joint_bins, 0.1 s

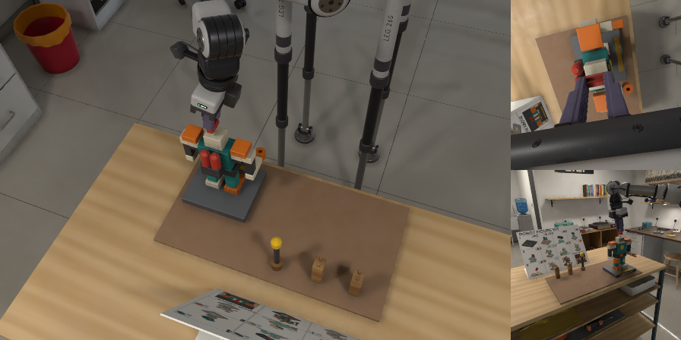R joints 58 116 -78 97 -71 106 131, 718 -78 271, 0 -21 -98, -100 -1 0, 21. Torso joints 640. Base. Camera 1264 283 1025, -51 -26 -82, -39 92 -5

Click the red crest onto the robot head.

128 127 127 129 127 127 129 0 128 128 128 128
